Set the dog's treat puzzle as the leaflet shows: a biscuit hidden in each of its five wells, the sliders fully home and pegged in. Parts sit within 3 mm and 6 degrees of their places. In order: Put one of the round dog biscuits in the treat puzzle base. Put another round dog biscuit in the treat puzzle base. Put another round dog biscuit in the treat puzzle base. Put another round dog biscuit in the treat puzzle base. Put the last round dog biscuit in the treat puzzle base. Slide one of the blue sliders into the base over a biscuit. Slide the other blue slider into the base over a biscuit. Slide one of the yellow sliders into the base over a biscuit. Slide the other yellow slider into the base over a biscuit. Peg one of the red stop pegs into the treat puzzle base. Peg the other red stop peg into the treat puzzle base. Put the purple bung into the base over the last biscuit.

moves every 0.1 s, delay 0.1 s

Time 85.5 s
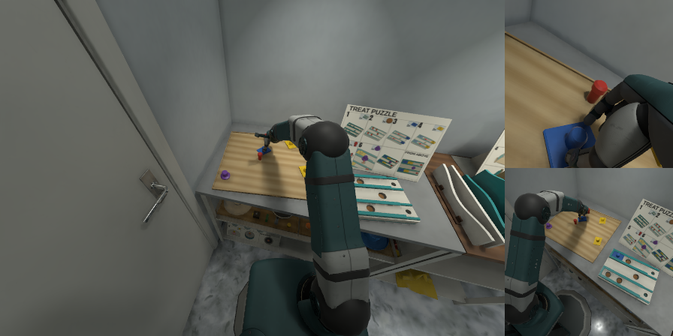C550 R517660425474596505519500598023t515521625i515573625m507543574e540561320

hold
R500500500500500500500
hold
Rt500506500i500496501
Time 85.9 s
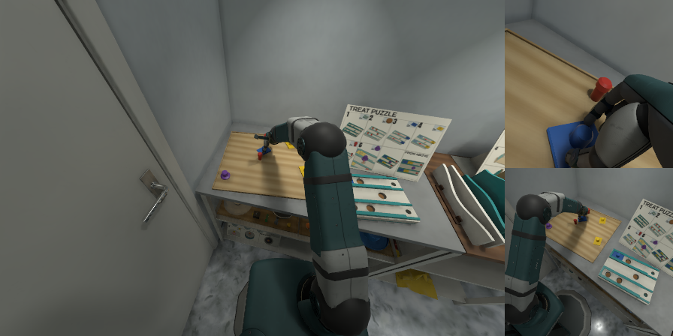C550 R517661425474596505519500598023t515521625i515573625m507543574e539562321

hold
Rt500506500i500495500
Rt500505500i500493500
Rt500505500i500493500
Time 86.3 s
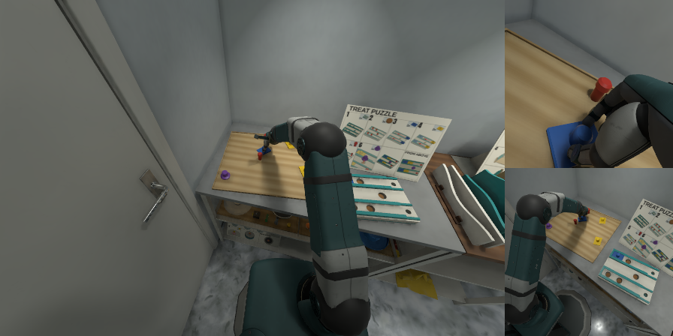C550 R517661425474596505519500598014t515527625i515568626m507543574e539562321

Rt500505500i500494500
Rt500500499i500497499
Rt501503499i501495499m500500499
R500500500500499499500m500500497
R500500500500496496500t501506499i501495499
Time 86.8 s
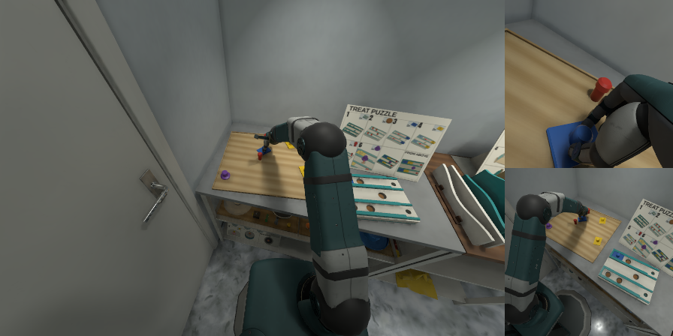C550 R517661425474596505519500598011t515528624i515564626m507544573e539562321

R499499500499492493500t500505499m500500497
R498499501499488491500
R497499501499486489500
R497500500500484488500
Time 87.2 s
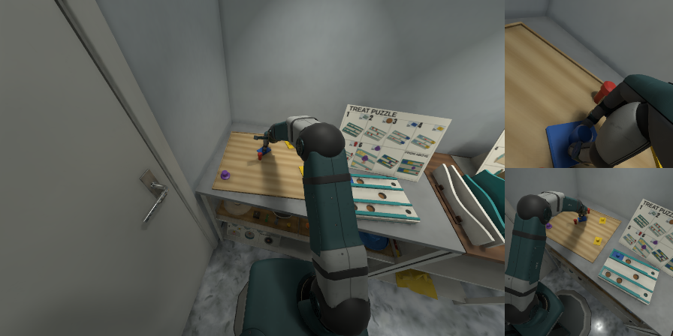C550 R517661425486599501503500600010t515529625i516564626m507544570e539563322

R498500500500484488500
R498500500501485489500
R498500500501485489500
R498500499502485489500
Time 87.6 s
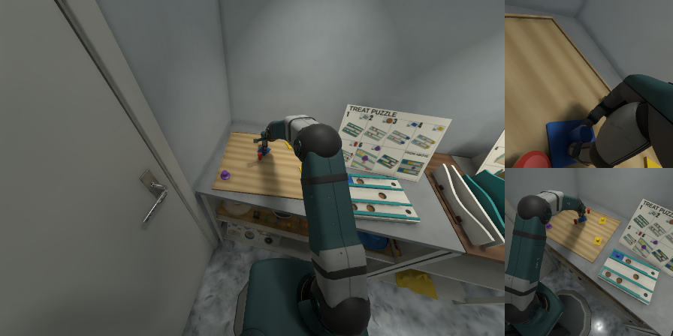C550 R517661425500600500483500599010t515529625i516564626m507544570e538564322

R498500499503485489500
R498500499503486490500
R498500499503489492500
R499500500502493495500
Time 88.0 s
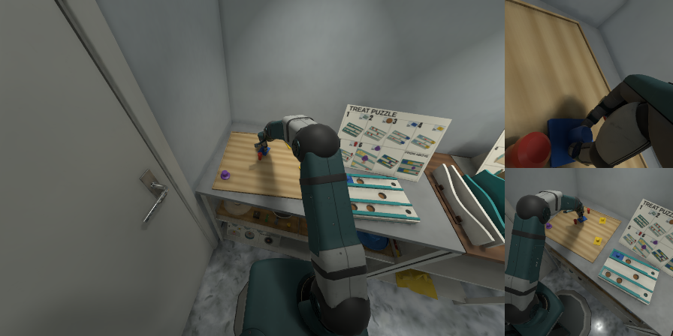C550 R516661425515599506462500592010t515529625i516564626m507544570e537564322

hold
hold
hold
R500500499501498499500
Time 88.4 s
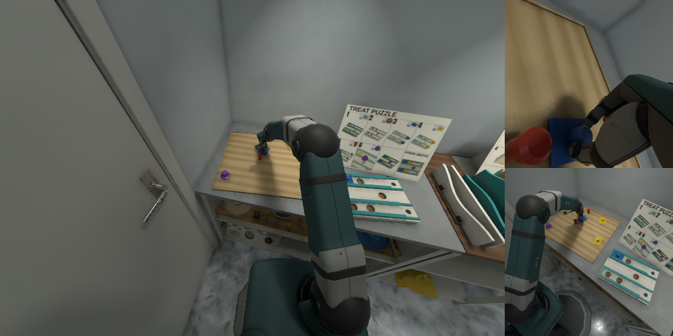C550 R516661425517598508459500591010t515529625i516564626m507544570e537564322

R499500499502495497500
R499500499502493495500
R500498499502494496500
R501485500500500500500
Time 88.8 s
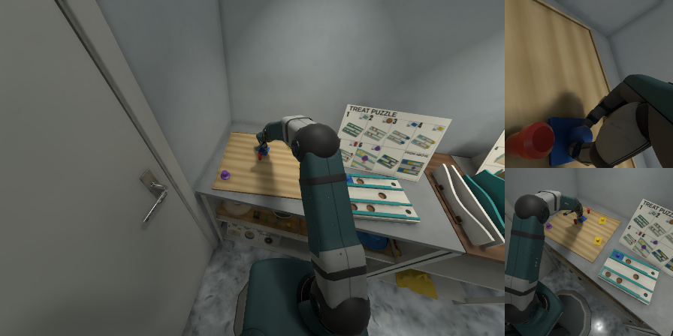C550 R516661425521597511453500588010t515529625i516564626m507544570e537564321

R503470499498506504500
R514460493497511506500
R526461485497513507500
R538473477498512505500
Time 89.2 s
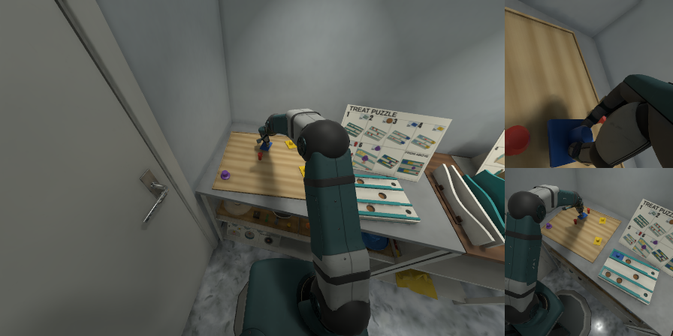C550 R521647422515599506464500593010t515529625i516564626m507544570e540556315

R545488472499510502500
R550497469499509500500
R551500468499509500500
R551500468499509500500
